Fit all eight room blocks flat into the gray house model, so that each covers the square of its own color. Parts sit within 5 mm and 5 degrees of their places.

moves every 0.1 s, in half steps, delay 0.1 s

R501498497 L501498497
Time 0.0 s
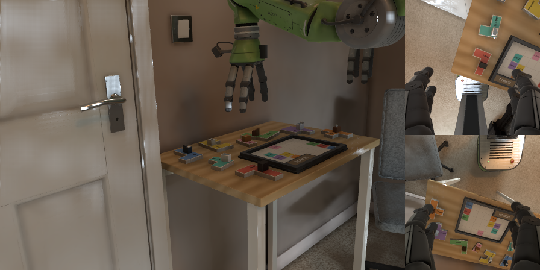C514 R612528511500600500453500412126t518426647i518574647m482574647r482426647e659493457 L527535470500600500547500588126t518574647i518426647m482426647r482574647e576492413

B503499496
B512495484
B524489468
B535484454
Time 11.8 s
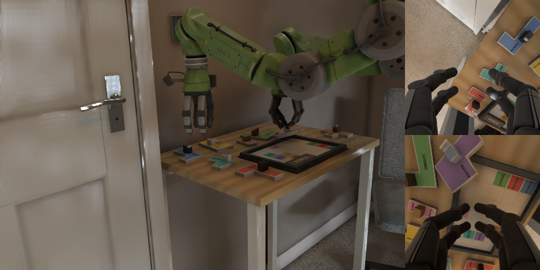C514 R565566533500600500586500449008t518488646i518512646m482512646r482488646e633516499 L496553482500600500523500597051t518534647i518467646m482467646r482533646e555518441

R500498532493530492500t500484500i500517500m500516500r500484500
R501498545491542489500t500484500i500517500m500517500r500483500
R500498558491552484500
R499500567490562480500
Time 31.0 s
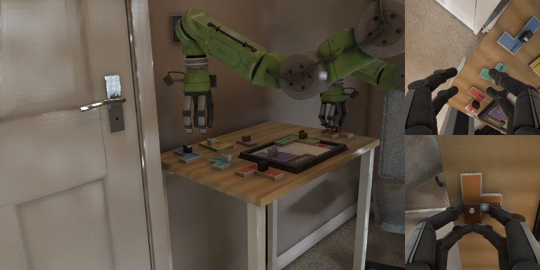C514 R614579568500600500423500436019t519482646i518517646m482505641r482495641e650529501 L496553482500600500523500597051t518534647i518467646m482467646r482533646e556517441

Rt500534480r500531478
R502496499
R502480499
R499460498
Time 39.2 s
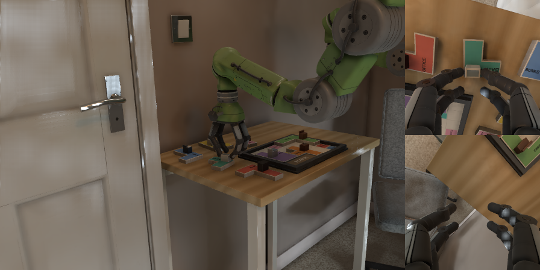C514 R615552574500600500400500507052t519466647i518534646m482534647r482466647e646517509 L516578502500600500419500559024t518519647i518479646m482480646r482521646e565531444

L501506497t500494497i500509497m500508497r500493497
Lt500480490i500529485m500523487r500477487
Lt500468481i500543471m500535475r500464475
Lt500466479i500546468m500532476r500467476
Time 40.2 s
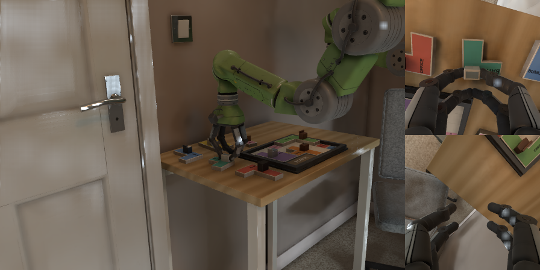C514 R615552574500600500400500507052t519466647i518534646m482534647r482466647e646517509 L516579502500600500419500559019t518516646i518482646m482496641r482505641e565531443

L506442504500492500500
L513436510500478500500
L525448520500456500500
L536470531500438500500
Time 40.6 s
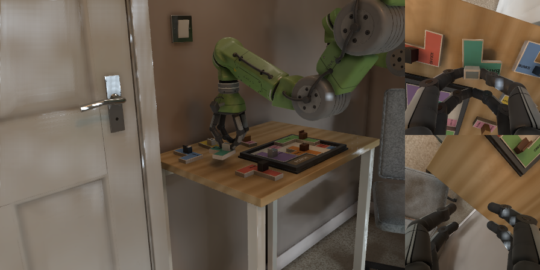C514 R615552574500600500400500507052t519466647i518534646m482534647r482466647e646517509 L518570503500600500415500553019t518516646i518482646m482496641r482505641e564529445

L543486537500430500500
L543494537500426500500
L543498537499426498500
L543500537501426497500
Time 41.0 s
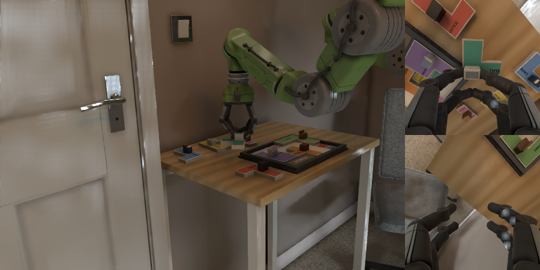C514 R615552574500600500400500507052t519466647i518534646m482534647r482466647e646517509 L525566510499600500400499509019t518516646i518482646m482496641r482505641e566529449

L543498537502426499500
L542498535500428500500
L538500530500436500500
L531502524502446499500
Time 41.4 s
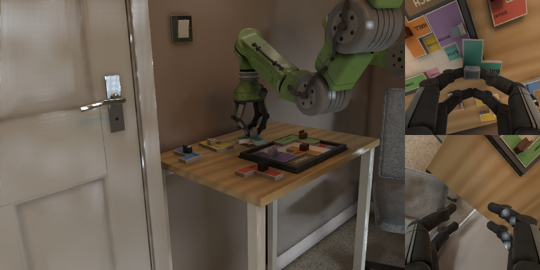C514 R615552574500600500400500507052t519466647i518534646m482534647r482466647e646517509 L534566517500600500409500458019t518516646i518482646m482496641r482505641e567529453

L522504517502460499500
L515506509500474500500
L508504503500488500500
L504502498
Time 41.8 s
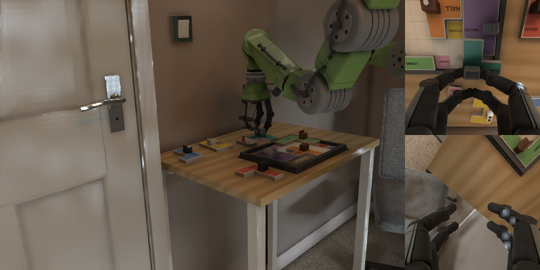C514 R615552574500600500400500507052t519466647i518534646m482534647r482466647e646517509 L539567522500600500426500433019t518516646i518482646m482496641r482505641e569529455

hold
hold
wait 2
L498498496
hold
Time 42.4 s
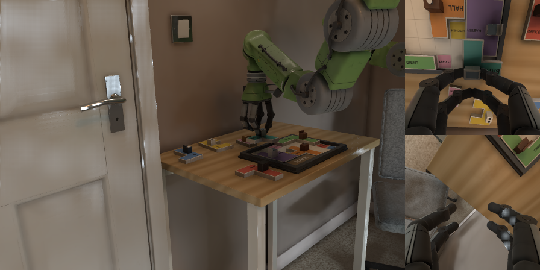C514 R615552574500600500400500507052t519466647i518534646m482534647r482466647e646517509 L540567522500600500427500432019t518516646i518482646m482496641r482505641e569529455

hold
hold
L501510497
L502522499500498500500
L502530499
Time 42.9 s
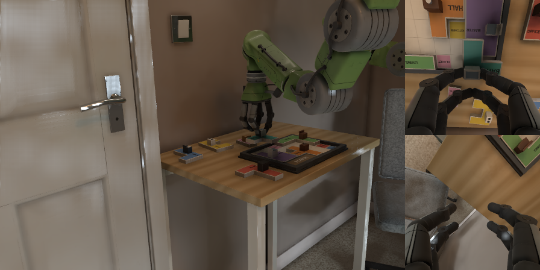C514 R615552574500600500400500507052t519466647i518534646m482534647r482466647e646517509 L539568522500600500427500432019t518516646i518482646m482496641r482505641e569530454

L500528500
L499526498t500466480i500548466m500531477
L499522498
L500520496
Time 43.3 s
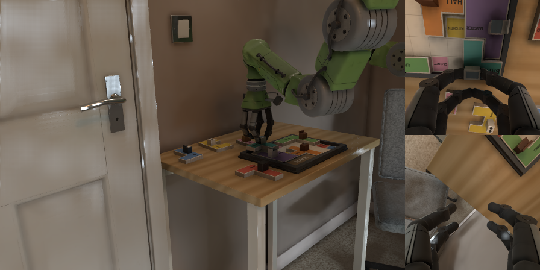C514 R615552574500600500400500507052t519466647i518534646m482534647r482466647e646517509 L539574522500600500427500431019t518516646i518482646m482496641r482505641e569530454

L498514494
L498510494
L498508496
hold
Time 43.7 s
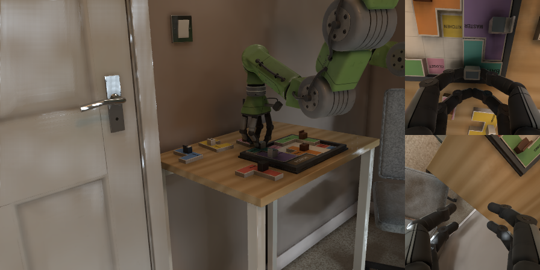C514 R615552574500600500400500507052t519466647i518534646m482534647r482466647e646517509 L539577522500600500427500431019t518516646i518482646m482496641r482505641e570531452

hold
Lt500473487i500539477m500525484r500475484
Lt500490497i500515495m500509496r500491496
Lt500501500i500500501m500500501r500500501
Lt500501500i500499500m500499500r500501500
Lt500501499i500499499m500499499r500501499
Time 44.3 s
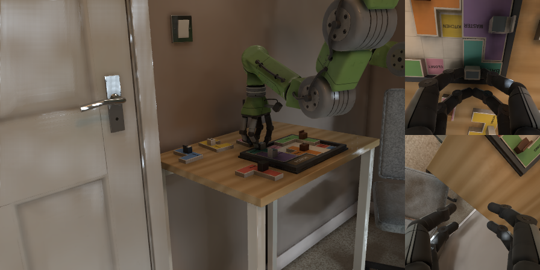C514 R615552574500600500400500507052t519466647i518534646m482534647r482466647e646517509 L539578522500600500427500431022t518519646i518480647m482494642r482507642e570531452

Lt500501499i500499499m500499499r500501499
Lt500505500i500495500m500492501r500508501
L501494497t500513500i500488500m500482503r500517503
L501478497t500514501i500487500m500478504r500522504
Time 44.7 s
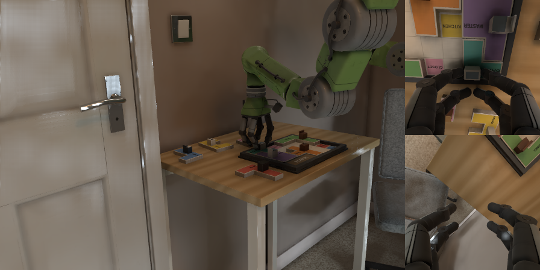C514 R615552574500600500400500507052t519466647i518534646m482534647r482466647e646517509 L539578521500600500427500431030t518522646i518477646m482489642r482512642e570531452

L500462494t500509500i500492500m500482503r500518503
L497448477m500489502r500511502
L494444453m500494501
L493458423500502500500r500503500
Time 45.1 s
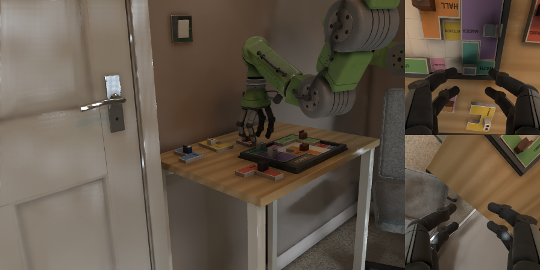C514 R615552574500600500400500507052t519466647i518534646m482534647r482466647e646517509 L539570519500600500427500431051t518534646i518467646m482468646r482532646e569531452

R500498496 L489478399r500502500
L489494382
L489500371
L489508382498502501500
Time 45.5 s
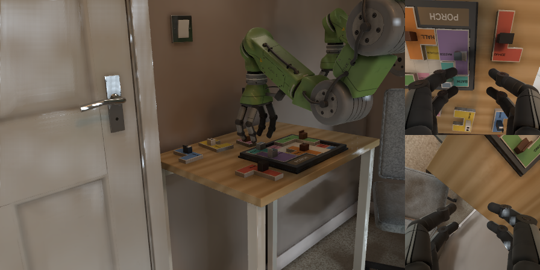C514 R615552574500600500400500507052t519466647i518534646m482534647r482466647e646517509 L536566498500600501427500432051t518534646i518467646m482467647r482534646e573532439

L490516401
L494526431
L498530462
L498524484
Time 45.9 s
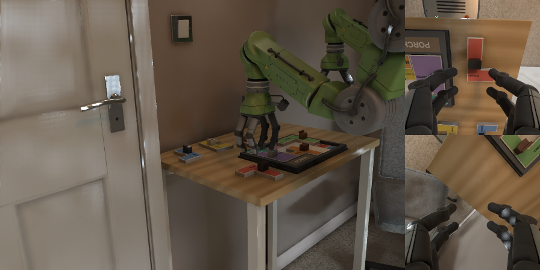C514 R615552573500600500400500508052t519466647i518534646m482534647r482466647e646517509 L535569480500600501426500433051t518534646i518467646m482467647r482534646e580533425

hold
L501502497
hold
Li500501500m500501500r500499500
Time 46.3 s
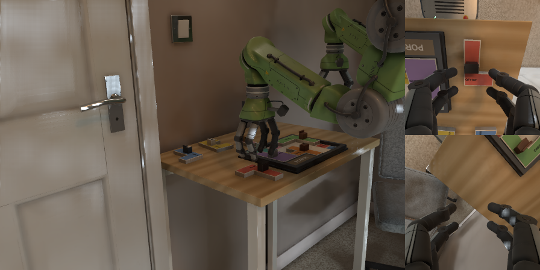C514 R615552574500600500400500507052t519466647i518534646m482534647r482466647e646517509 L534572479499600500426500433051t518534646i518467646m482467647r482534646e582534424

L502508499t500494500i500506500m500507500r500494500
L502522499t500489500i500512500m500512500r500488500
L502530499t500489500i500512500m500512500r500488500
L501530497t500489500i500512500m500512500r500488500
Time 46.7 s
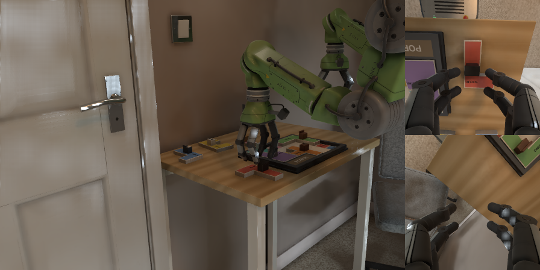C514 R615552574500600500400500507052t519466647i518534646m482534647r482466647e646517509 L534575480499600500426500433036t518526646i518474647m482475647r482526646e582535423

L501524497t500489500i500512500m500512500r500488500
L499516498502500499500i500504500m500505500r500490500
L502508499t500503500i500499499m500506500r500495500
L502504499t500496499i500507498m500504499r500497499
